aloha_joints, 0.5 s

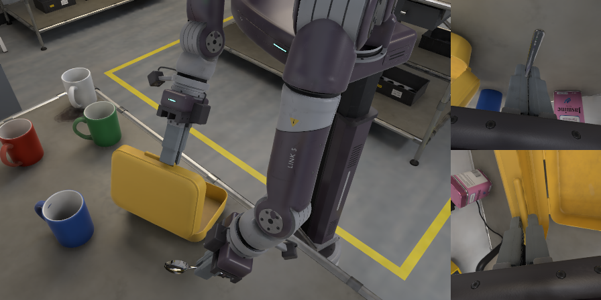R joints -45 50 2 103 35 -13 -114, 467 175 192, 50 31 -80, -68 -42 -59, 9. L joints 35 54 29 79 -101 -31 33, 491 352 74, 43 -32 -84, 61 79 1, 6. Torso joints 907. Camera 627 674 694, -35 -63 -69, -87 49 -1
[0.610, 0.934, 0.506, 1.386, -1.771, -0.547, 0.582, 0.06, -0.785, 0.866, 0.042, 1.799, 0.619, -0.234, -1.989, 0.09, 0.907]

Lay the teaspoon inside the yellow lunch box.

[0.719, 0.817, 0.640, 1.482, -1.745, -0.581, 0.293, 0.00, -0.786, 0.862, 0.046, 1.801, 0.606, -0.239, -1.974, 0.07, 0.908]
